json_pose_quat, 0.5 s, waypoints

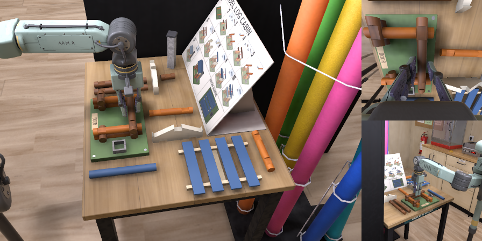R 501 366 67, 1 0 -100, 100 9 1, 27. Base. Camera 569 -360 773, 8 68 -73, 100 -8 3
{"arm": {"position": [0.501, 0.366, 0.067], "rotation": [0.002, 0.673, 0.739, 0.006], "gripper": 0.027}, "base": [0.000, 0.000, 0.000]}

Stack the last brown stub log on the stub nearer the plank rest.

{"arm": {"position": [0.518, 0.394, 0.112], "rotation": [-0.002, 0.568, 0.823, 0.007]}}
